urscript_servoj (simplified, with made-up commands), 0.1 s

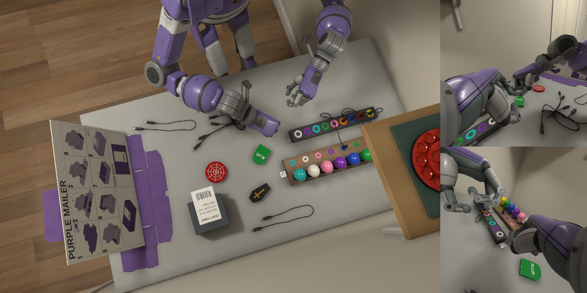R joints 25 31 -11 121 45 -65 8, 444 -127 98, 5 31 -95, 91 39 17, 0, tips 35 65 102, 20 42 64, 5 40 64, -10 38 58. L joints 39 30 -36 121 57 -50 15, 403 -47 155, -9 -61 -79, -76 56 -34, 10, tips 17 -29 106, 17 -66 107, 6 -43 74, -10 -40 66. Torso joints 468. Base. Camera 623 -465 1181, -19 13 -97, 54 84 1
right: servoj([0.4287, 0.5473, -0.1998, 2.1165, 0.7857, -1.1401, 0.1345])
right: rq_move(255)
right: set_thumb([0.035, 0.065, 0.102])
right: set_index([0.020, 0.042, 0.064])
right: set_middle([0.005, 0.040, 0.064])
right: set_ring([-0.010, 0.038, 0.058])
left: servoj([0.6768, 0.5240, -0.6340, 2.1039, 0.9872, -0.8739, 0.2559])
left: rq_move(227)
left: set_thumb([0.017, -0.029, 0.106])
left: set_index([0.017, -0.066, 0.107])
left: set_middle([0.006, -0.043, 0.074])
left: set_ring([-0.010, -0.040, 0.066])
set_torso([0.468])
set_base([0.000, 0.000, 0.0000])

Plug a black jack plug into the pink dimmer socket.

right: servoj([0.4306, 0.5463, -0.2020, 2.1153, 0.7833, -1.1416, 0.1351])
right: set_thumb([0.034, 0.066, 0.102])
right: set_middle([0.005, 0.039, 0.065])
right: set_ring([-0.010, 0.038, 0.059])
left: servoj([0.6764, 0.5246, -0.6334, 2.1030, 0.9882, -0.8728, 0.2551])
left: rq_move(228)
left: set_thumb([0.017, -0.028, 0.106])
left: set_index([0.017, -0.065, 0.108])
left: set_ring([-0.010, -0.041, 0.065])
set_base([-0.008, -0.005, -0.0908])
